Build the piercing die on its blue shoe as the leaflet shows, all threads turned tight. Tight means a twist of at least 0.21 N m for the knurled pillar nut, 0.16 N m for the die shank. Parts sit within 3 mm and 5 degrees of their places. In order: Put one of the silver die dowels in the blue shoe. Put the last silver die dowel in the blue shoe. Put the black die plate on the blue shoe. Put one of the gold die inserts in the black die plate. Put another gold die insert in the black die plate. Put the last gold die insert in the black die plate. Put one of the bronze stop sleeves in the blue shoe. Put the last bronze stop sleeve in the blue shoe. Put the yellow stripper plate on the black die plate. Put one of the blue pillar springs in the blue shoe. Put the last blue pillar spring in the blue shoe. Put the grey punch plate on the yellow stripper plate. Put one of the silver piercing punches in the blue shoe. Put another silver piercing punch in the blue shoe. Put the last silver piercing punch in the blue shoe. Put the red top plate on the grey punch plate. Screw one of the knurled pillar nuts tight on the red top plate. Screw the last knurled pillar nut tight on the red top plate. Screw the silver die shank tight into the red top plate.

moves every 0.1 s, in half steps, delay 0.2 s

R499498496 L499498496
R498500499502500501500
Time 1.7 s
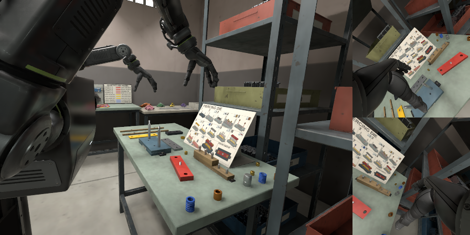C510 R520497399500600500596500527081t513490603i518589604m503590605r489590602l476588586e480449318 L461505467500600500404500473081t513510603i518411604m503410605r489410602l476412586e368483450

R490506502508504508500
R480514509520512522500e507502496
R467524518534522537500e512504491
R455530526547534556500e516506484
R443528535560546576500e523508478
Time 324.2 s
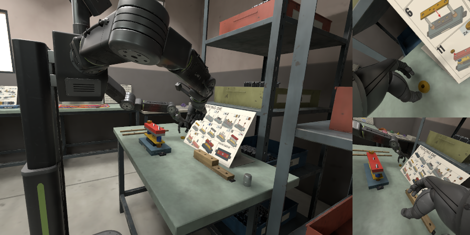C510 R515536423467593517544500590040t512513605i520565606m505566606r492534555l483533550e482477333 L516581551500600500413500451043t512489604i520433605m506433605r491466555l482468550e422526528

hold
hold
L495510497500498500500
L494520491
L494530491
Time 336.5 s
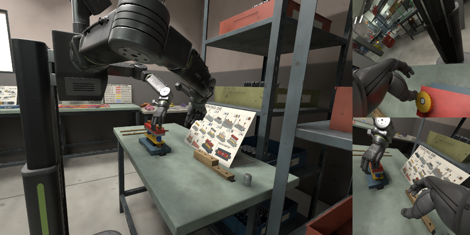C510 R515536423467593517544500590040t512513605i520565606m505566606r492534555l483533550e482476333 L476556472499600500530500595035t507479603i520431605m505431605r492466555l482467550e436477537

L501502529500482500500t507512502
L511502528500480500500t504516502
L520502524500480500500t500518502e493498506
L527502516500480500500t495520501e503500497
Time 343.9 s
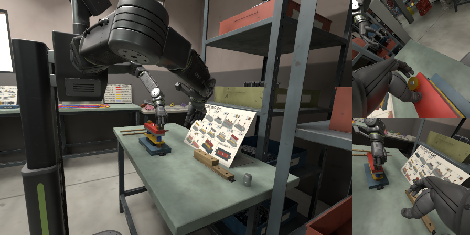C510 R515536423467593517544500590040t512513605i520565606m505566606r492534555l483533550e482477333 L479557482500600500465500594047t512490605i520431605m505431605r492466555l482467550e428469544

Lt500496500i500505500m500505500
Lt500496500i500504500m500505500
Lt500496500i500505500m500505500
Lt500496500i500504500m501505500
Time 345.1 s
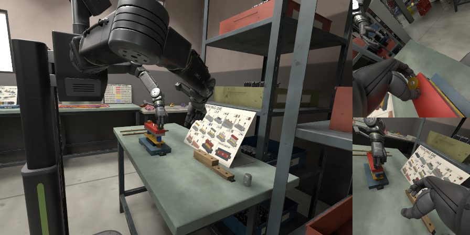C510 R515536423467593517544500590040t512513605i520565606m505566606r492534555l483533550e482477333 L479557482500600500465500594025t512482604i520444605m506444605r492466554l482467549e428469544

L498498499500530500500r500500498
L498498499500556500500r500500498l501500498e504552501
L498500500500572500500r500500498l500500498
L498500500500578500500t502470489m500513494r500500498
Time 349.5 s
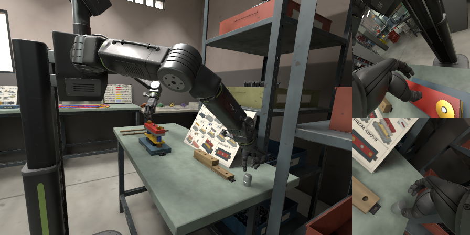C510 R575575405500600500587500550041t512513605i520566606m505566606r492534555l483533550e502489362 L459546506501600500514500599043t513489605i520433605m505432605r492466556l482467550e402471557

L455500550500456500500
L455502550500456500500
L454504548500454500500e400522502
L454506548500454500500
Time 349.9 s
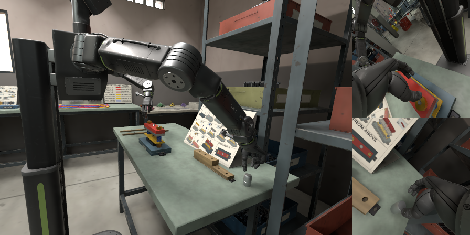C510 R575575405500600500587500550041t512513605i520566606m505566606r492534555l483533550e502488363 L452546515501600500487500599043t513489605i520433605m505432605r492466556l482467550e385473560

L454508548500454500500
L456510548500456500500
L456512548500456500500
L457514550500456500500
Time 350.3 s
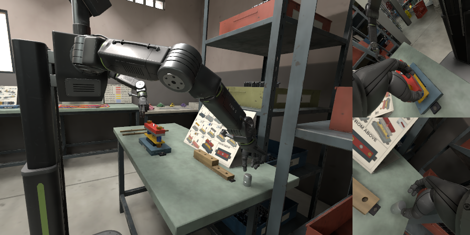C510 R575575405500600500587500550041t512513605i520566606m505566606r492534555l483533550e502489362 L444547523501600500461500592043t513489605i520433605m505432605r492466556l482467550e368477559

L454516548500454502500
L454518548500454502500
L456518548500454500500
L456520548500456500500
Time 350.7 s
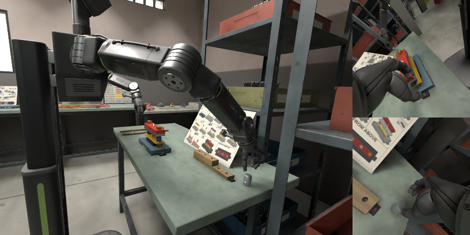C510 R575575405500600500587500550041t512513605i520566606m505566606r492534555l483533550e502489362 L437550532501600500438500578043t513489605i520433605m505432605r492466556l482467550e353480556

L456520548502456500500
L456522548502456501500
L456522548500454502500
L456520548500454500500
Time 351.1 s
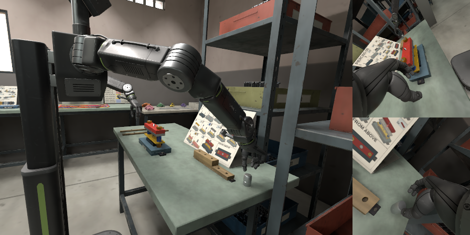C510 R575575405500600500587500550041t512513605i520566606m505566606r492534555l483533550e502489362 L430553540501600500419500559043t513489605i520433605m505432605r492466556l482467550e342482550

L456520548500454500500
L456520546502456500500
L461518543502460500500
L466516537502464500500
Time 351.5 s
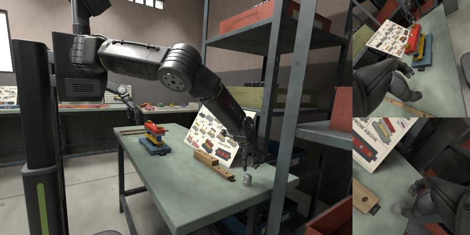C510 R575575405500600500587500550041t512513605i520566606m505566606r492534555l483533550e502489362 L423557549500600500406500535043t513489605i520433605m505432605r492466556l482467550e334483545

L474512529500472500500
L479510522500480500500
L486506512500488500500
L493502506
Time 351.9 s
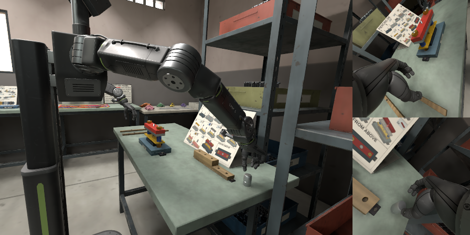C510 R575575405500600500587500550041t512513605i520566606m505566606r492534555l483533550e502489362 L417560555500600500401500515043t513489605i520433605m505432605r492466556l482467550e331483542

hold
hold
hold
hold
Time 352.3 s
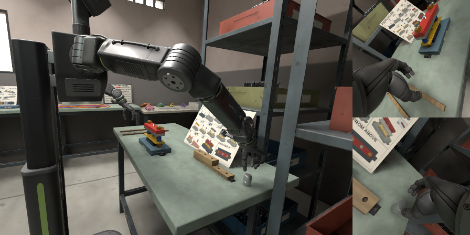C510 R575575405500600500587500550041t512513605i520566606m505566606r492534555l483533550e502489362 L416561557500600500401500511043t513489605i520433605m505432605r492466556l482467550e330483541

hold
R499498496 L499500496
hold
hold
L500498498
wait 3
R493512498
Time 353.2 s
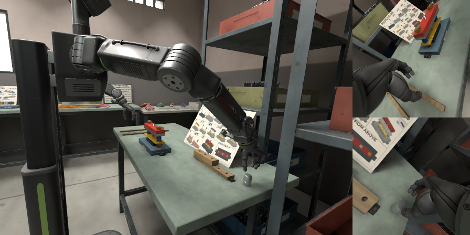C510 R575575405500600500587500550041t512513605i520566606m505566606r492534555l483533550e502489362 L417561556500600500401500511043t513489605i520433605m505432605r492466556l482467550e330483542

R489524497
R489536497
R491538498
R493536498
R498530499
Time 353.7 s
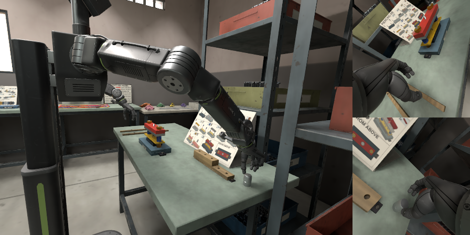C510 R574579404500600500587500550041t512513605i520566606m505566606r492534555l483533550e502492363 L417561556500600500401500511043t513489605i520433605m505432605r492466556l482467550e330483542

R498518499
hold
hold
hold
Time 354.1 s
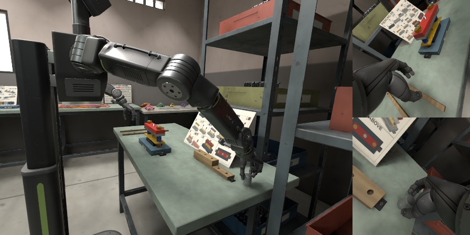C510 R573584404500600500587500550041t512513605i520566606m505566606r492534555l483533550e501495364 L417561556500600500401500511043t513489605i520433605m505432605r492466556l482467550e330483542

Rt500503500i500496500m500497500
Rt500506500i500494500m500494500
hold
Rt500505500i500494500m500494500
Rt500505500i500494500m500494500
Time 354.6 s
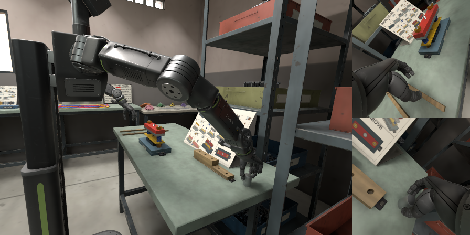C510 R573584404500600500587500550032t512517605i520561606m505562606r492534555l483533550e501495364 L417561556500600500401500511043t513489605i520433605m505432605r492466556l482467550e330483542

Rt500505500i500494500m500494500
Rt500502500i500493500m500499500
Rt501505499i499497499m500497499
Rt501510498i499496499m500496498r500500498l500500498
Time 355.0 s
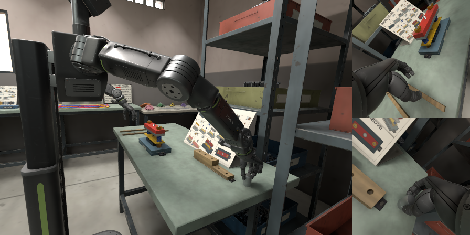C510 R574584404500600500587500550025t512519605i521556606m506558606r492534555l483533550e501495364 L417561556500600500401500511043t513489605i520433605m505432605r492466556l482467550e330483542

Ri499498498
R498496500t501510498i499495499m500495499r500500497
R498484500l500500498
R496468501m500494498r500500498
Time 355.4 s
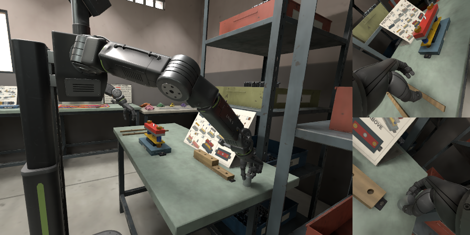C510 R573584404500600500587500550024t512521605i520557605m506558606r492534553l482533548e501495364 L417561556500600500401500511043t513489605i520433605m505432605r492466556l482467550e330483542

R484446512500498500500
R466434527498496500500t501511497i499494498r500500498l500500498
R442430549500492500500t501512497r500500498e491450463
R424438566500490500500t501513497i499494498m499494498
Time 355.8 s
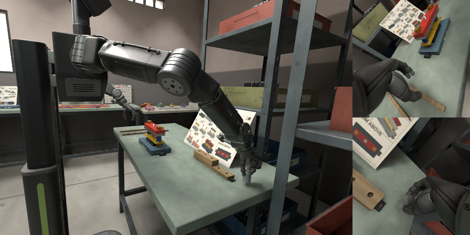C510 R572577406500600500586500551024t512520605i520556606m506557606r492534551l482533546e501489362 L417561556500600500401500511043t513489605i520433605m505432605r492466556l482467550e330483542

R414444575500488500500r499500498l500501498
R409448581500486500500r499500498
R409448582500486500500
R407448583500486500500
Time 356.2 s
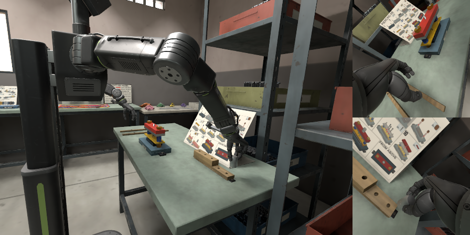C510 R558568418500600499583500556023t512521605i520556605m505557606r492534549l482534544e499484356 L417561556500600500401500511043t513489605i520433605m505432605r492466556l482467550e331482542

R407448581500486500500r500501499l500501499e503484503
R407448581500486502500e507486511
R407450581500486502500e511486520
R409450581500486502500e516486529
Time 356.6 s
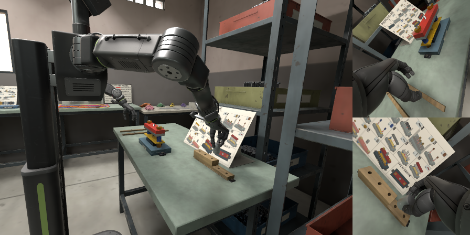C510 R543559432501600499578500562023t512521605i520556605m505557606r491535548l482535543e499482355 L417561556500600500401500511043t513489605i520433605m505432605r492466556l482467550e331482542

R407454581500486502500e517486537
R407456581500486500500r500501499e520492547
R405460583500486500500e522494556
R405466583502486500500e523494566
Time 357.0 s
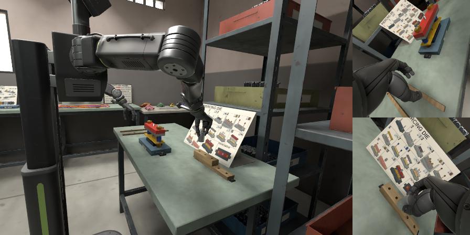C510 R528551447500600499573500568023t512521605i520556605m505557606r491535547l482535543e502480361 L417561556500600500401500511043t513489605i520433605m505432605r492466556l482467550e330483542

R405470583502486501500e523494575
R403476582500486502500e522496579
R403480582500486502500e518502590
R403482584500486500500e516500597
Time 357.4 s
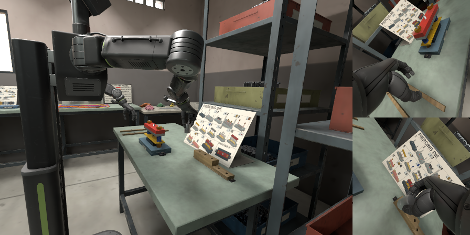C510 R512546462500600499567500574023t512521605i520556605m505557606r492536547l482535543e506479372 L417561556500600500401500511043t513489605i520433605m505432605r492466556l482467550e331482542

R403486584500488500500e512500604
R402486584502488500500e505496610
R402486584502488500500e498490616
R403486584502486500500e490492616
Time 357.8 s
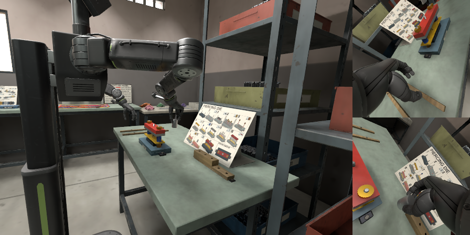C510 R496544477500600499561500579023t512521605i520556605m505557606r492536547l482535543e508479390 L417561556500600500401500511043t513489605i520433605m505432605r492466556l482467550e330483542

R403486584500486500500e483500614
R405486581500486502500e476506609
R411488574500488502500t500512497e472502602
R425494562500490502500
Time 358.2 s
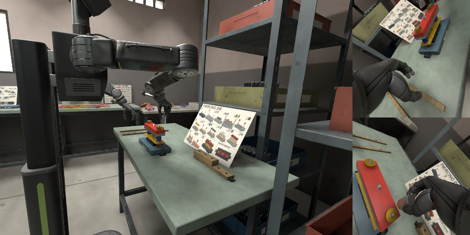C510 R479542492501600499555500584023t512521605i520556605m505557606r492536547l482535543e506478410 L416561557500600500401500511043t513489605i520433605m505432605r492466556l482467550e331482542

R449508542
R471518524502496500500
R487520507
hold
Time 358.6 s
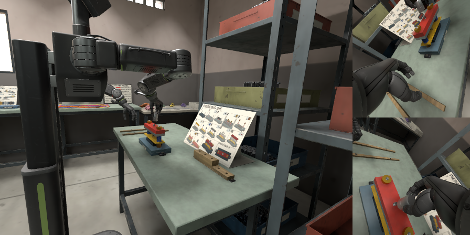C510 R469543501500600499551501586023t512521605i520556605m505557606r492536547l482535543e502480422 L416561557500600500401500511043t513489605i520433605m505432605r492466556l482467550e330483541

hold
hold
hold
R498500499
R496504499500500498500
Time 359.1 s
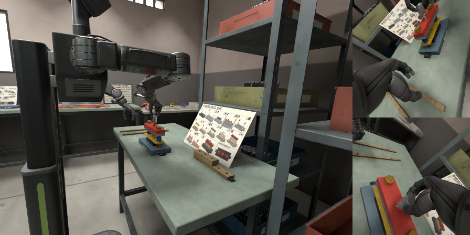C510 R469545501500600499551500586023t512521605i520556605m505557606r492536547l482535543e502481422 L416561556500600500401500511043t513489605i520433605m505432605r492466556l482467550e330483541

R496508499
R496508499498500499500
R497506497
R497504497
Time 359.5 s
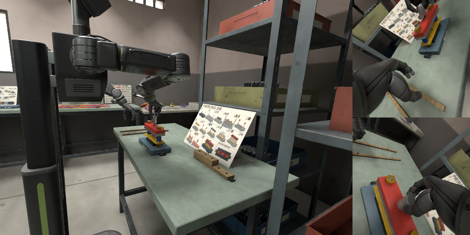C510 R468546502501600499551500586023t512521605i520556605m505557606r492536547l482535543e501482423 L416561556500600500401500511043t513489605i520433605m505432605r492466556l482467550e330483541

R499504496
hold
R500502498
R500502498
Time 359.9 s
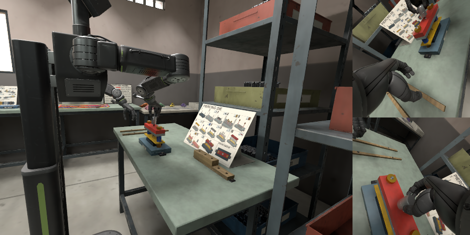C510 R468547502501600498551501586023t512521605i520556605m505557606r492536547l482535543e501483424 L416561556500600500401500511043t513489605i520433605m505432605r492466556l482467550e330483541

hold
R499502496
R499504496
R499506496
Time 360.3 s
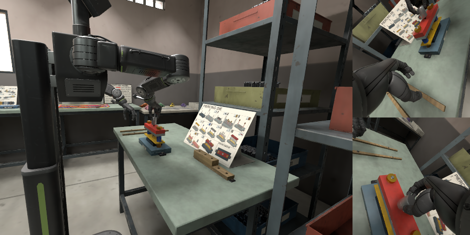C510 R468548502501600498551501586023t512521605i520556605m505557606r492536547l482535543e501483424 L416561556500600500401500511043t513489605i520433605m505432605r492466556l482467550e330483541

R500506498
R498506499
R498506499
hold
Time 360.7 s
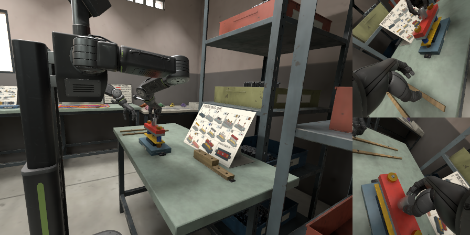C510 R468549502501600498551501586023t511520605i520555605m505557605r492536547l482535543e501484424 L416561556500600500401500511043t513489605i520433605m505432605r492466556l482467550e330483541

R500498498
hold
hold
hold
hold
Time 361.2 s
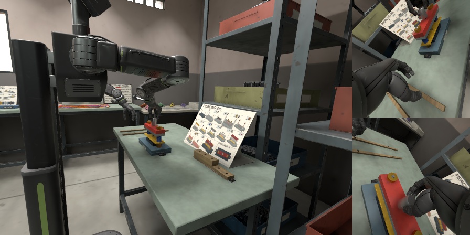C510 R468549502501600498551501586023t511520605i520555605m505557605r492536547l482535543e501484424 L416561556500600500401500511043t513489605i520433605m505432605r492466556l482467550e330483542

hold
R497498497500540500500e481484538
R497498497500582500500e461452576
R498500499500612498500t503513497e432412608
R498500499500622498500e406390618
R499498496500624498500e386394615
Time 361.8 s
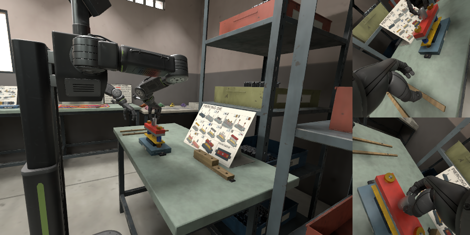C510 R468549502500600498572502569023t510521604i520555605m505558606r492536547l482535543e496478434 L417561556500600500401500511043t513489605i520433605m505432605r492466556l482467550e330483542

R499498496500620498500e384416597
R499498496500586498500i499493499m500492498
R497498497500546498500
Re481494513
